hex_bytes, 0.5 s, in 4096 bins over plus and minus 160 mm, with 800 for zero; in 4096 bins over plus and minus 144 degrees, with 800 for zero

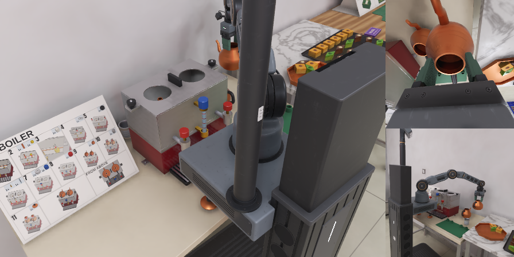R 140 636 1343, 0 100 0, 74 0 68, 60. Base. Camera 1604, -3 63 77, 100 5 0

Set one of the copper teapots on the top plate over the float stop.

6BF41F22D80080080075D800800800
